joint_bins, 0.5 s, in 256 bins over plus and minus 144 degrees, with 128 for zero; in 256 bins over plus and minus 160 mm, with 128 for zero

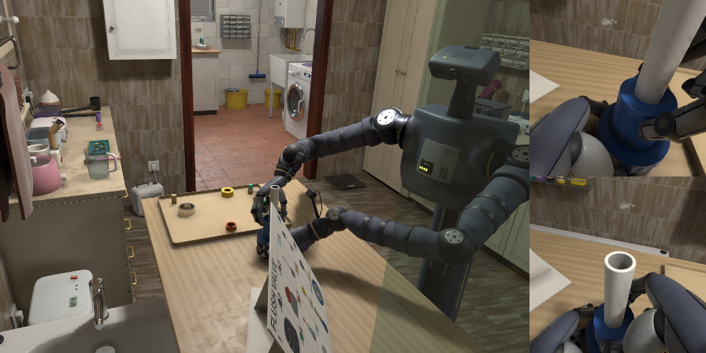R joints 44 53 -41 110 47 -65 73, 593 -213 108, 16 49 -85, 95 -31 0, 48, tips 14 16 124, 24 79 125, 7 80 125, -10 43 56, -22 42 51. L joints 63 4 -85 77 21 -46 114, 594 -198 20, 8 -71 -70, -99 -12 1, 70, tips 16 -7 124, 23 -92 126, 7 -93 125, -10 -43 56, -22 -42 50. Torso joints 671. Base. Camera 1275 635 727, -55 -73 -40, -81 59 4

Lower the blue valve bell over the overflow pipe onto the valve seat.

129 118 125 132 105 103 155 128 124 103 134 129 142 130 129 141 131 128 128 128 128 128 128 128 128 128 128 128 128 128 146 128 128 128 128 128 128 128 128 128 128 128 128 128 128 128 128 128 128 128
